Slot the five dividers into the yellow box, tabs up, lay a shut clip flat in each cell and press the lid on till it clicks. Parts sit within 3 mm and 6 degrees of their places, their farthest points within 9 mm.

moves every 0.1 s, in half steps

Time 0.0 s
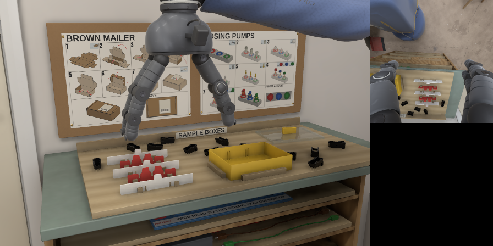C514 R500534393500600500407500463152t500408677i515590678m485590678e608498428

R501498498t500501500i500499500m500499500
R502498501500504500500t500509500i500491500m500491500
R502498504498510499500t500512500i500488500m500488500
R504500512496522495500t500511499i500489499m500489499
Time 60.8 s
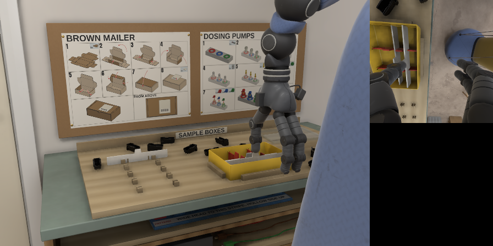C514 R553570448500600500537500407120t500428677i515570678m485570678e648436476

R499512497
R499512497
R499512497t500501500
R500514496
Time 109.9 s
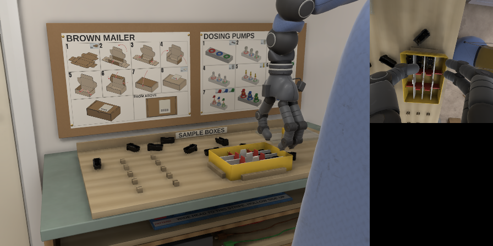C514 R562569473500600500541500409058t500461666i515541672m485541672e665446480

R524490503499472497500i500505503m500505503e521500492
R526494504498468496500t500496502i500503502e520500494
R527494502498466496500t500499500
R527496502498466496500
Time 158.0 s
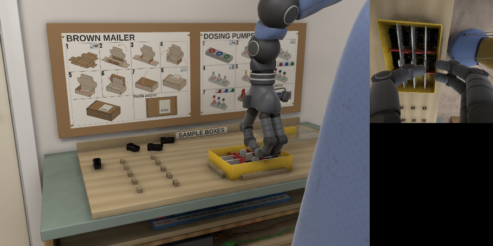C514 R548572460500600499537500407020t500476659i515518660m485518660e646444482

R459478524501504498500t500493500i500510500m500510500e472488497
R433482544501510498500e449498504
R414492555500514500500t500499500e435506510
R407496560500518500500e428510510
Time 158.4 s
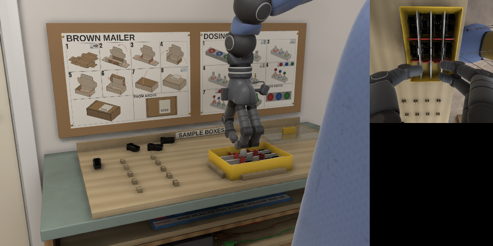C514 R534570470501600499530499405035t500470659i515527660m485527661e636442482

R407498560502520501500e424514510
R407498560502520501500e425516508
R407498560503520502500e423518507
R406498562503520502500e421520506
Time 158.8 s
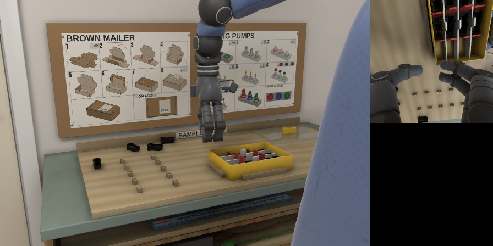C514 R515570483501600499516499401035t500470659i515527660m485527661e619445483

R407498560502520501500e418522504
R406498562502520501500e416524500
R406498562503520502500e415526497
R406500562503520502500e413528496
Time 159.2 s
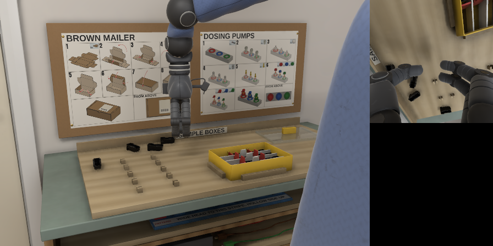C514 R495570497501600499501499400035t500470659i515528660m485528661e601449482

R409502561502520501500e410532494
R411508558502518501500
R430524546503514502500
R451540531503510502500
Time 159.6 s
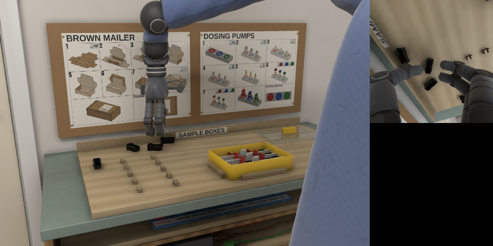C514 R479573508501600499490499401035t500470659i515528660m485528661e583456481

R476542516503506502500
R492534502
R499516497
R499504497
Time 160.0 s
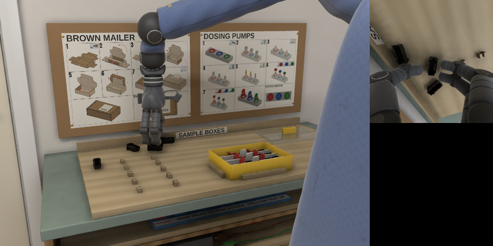C514 R477580509500600500488500401035t500470659i515528660m485528661e579461482

R499498497
hold
R499500497500502500500t500506500i500495500m500495500
R499506494500506500500t500507500
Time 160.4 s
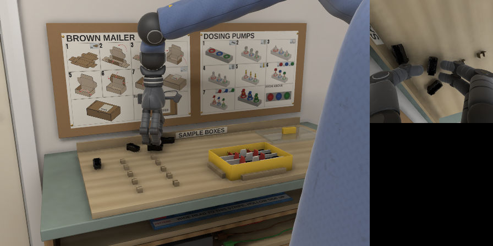C514 R477580509500600500487500401030t500473659i515525660m485525661e580461483

R501514491500512500500i500495500m500494500
R500510493i500495500m500494500
Rt500502500i500495500m500494500
R499498497t500502500i500495500m500494500
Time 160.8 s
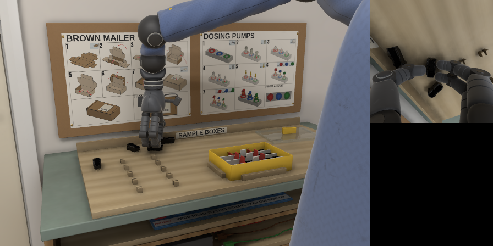C514 R477582508500600500482500402020t500477659i515520660m485519661e580463484

Rt500503500i500495500m500494500
Rt500504500i500495500m500494500
Rt500504499i500495499m500494499
Rt500501499i500499499m500498499
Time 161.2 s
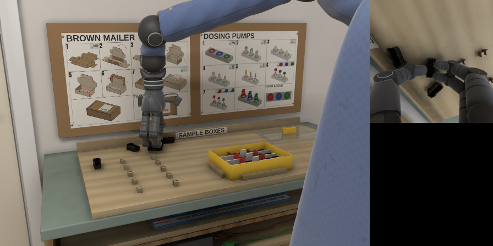C514 R477582508500600500482500402014t500479660i515516661m485515662e580463484

Rt500504497i500497498m500496497
Rt500506496i500495497m500494496
R499496497t500507495
R499484497t500508495i500494497m500493496
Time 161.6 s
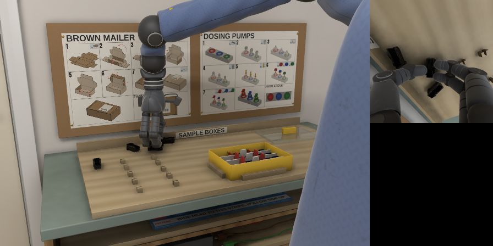C514 R477582508500600500482500402014t500479659i515515660m485515661e580463484

R499466497t500508496
R503444495501494498500e500468481
R513432489501488498500e509456477
R539442475500480500500e538454488
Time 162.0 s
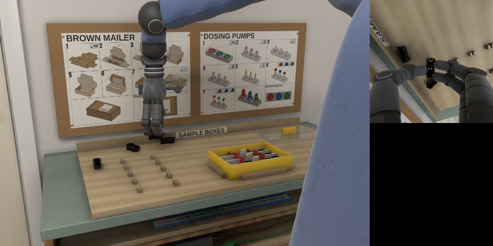C514 R479571507500600501488501401014t500479659i515515660m485515661e581456480

R566462461500474500500
R588482448500470500500
R597492442498470499500
R599496441498470499500
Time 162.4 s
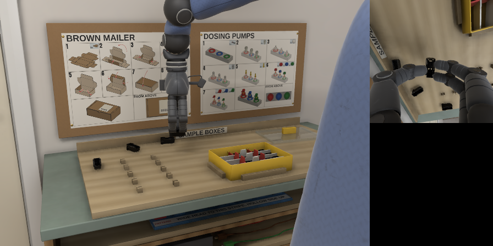C514 R495568498500600501507501400014t500479659i515515660m485515661e599448482

R600498440498470499500e593478505
R600498440498470499500e591478502
R600498440498472499500e589482501
R596498444498474499500e586488501
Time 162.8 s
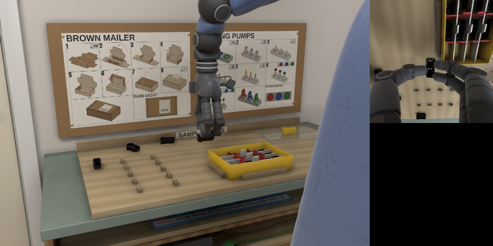C514 R518568485499600501530501405014t500479659i515515660m485515661e619443482

R588500448498478499500e578492499
R563506462498488499500
R538510476499494497500
R515508488
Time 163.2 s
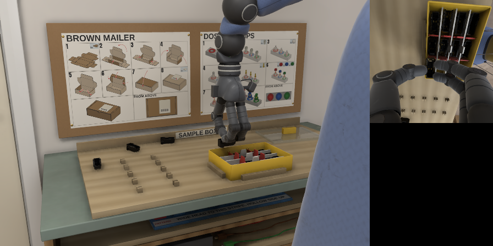C514 R530569478500600501538501408014t500479659i515515660m485515661e631442482

hold
hold
hold
R490498494
R480500490500502500500
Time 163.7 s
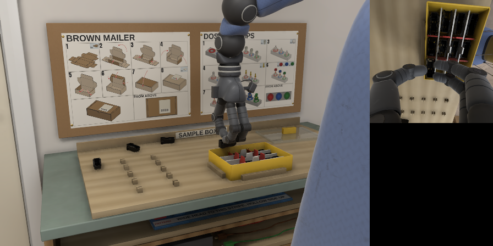C514 R530570478500600500538500408014t500479659i515515660m485515661e631442482

R477504488
R480508490500502500500
R490514494
R496518495
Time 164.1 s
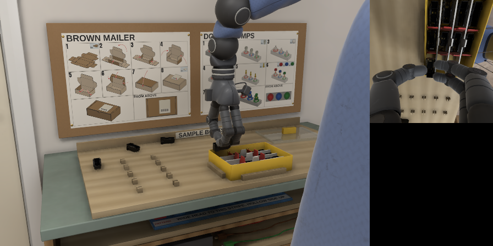C514 R526572476500600500537500407014t500479659i515515660m485515661e627443483

R499516497499500502500
R498510499
R499504497
R499500497
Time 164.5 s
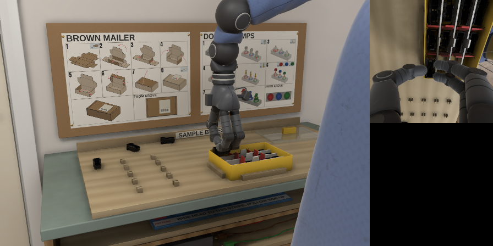C514 R526575476500600500537500407014t500479659i515515660m485515661e627445484

hold
hold
Rt500504498i500497499m500496498
R499496497t500501500i500499500m500499500
R499492497t500498500i500502500m500502500
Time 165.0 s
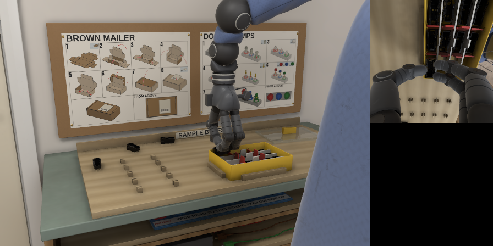C514 R526575476500600500537500407014t500479659i515515660m485515661e627445484

R497488498t500497500i500503500m500503500
R493482500t500495500i500506500m500506500
R483476504501502498500t500492500i500511500m500512500e487488490
R463478515501508498500t500494500e467492492
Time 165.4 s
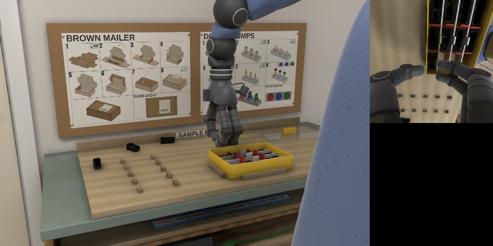C514 R524571477500600500536500407029t500472659i515523660m485524661e626444483

R440484524500518500500t500497499m500507499e450502497
R429492532500528500500
R427496535500536500500
R426498532500538500500
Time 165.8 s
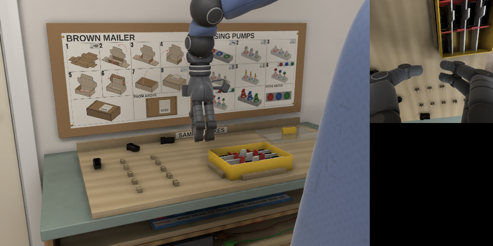C514 R509570484500600499515499401035t500470658i515527660m485528660e614445483

R426498532502540501500
R426498532503540499500
R426498532503540499500e430524499
R425498531502540501500e429522497
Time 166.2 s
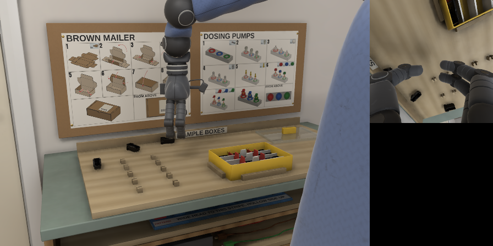C514 R496570491501600499489499401035t500470658i515527660m485528660e600450483

R426498532502540501500
R425498534502538501500
R426498532502538501500
R426498532502540501500
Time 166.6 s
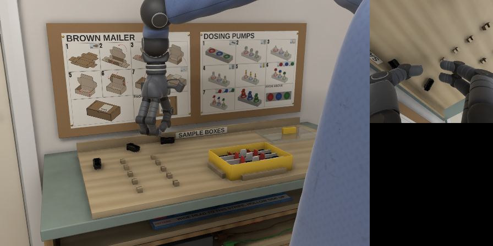C514 R478570499500600499458500409035t500470658i515527660m485528660e585455481

R426498532502540501500
R426504532501538498500
R429510532503536499500
R440528524502530501500e431544486
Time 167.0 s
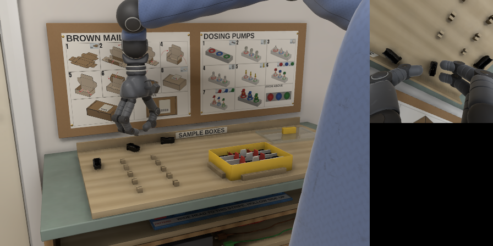C514 R465571506501600499437500422035t500470658i515527660m485528660e569463478

R457540521502522501500
R478540510
R492530502
R499516497
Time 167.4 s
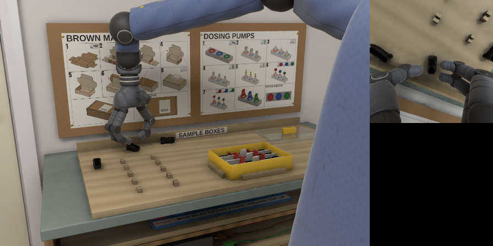C514 R459579509501600499430500429035t500470658i515527660m485528660e562469477

hold
hold
hold
hold
R501508494t500506500i500495500m500495500
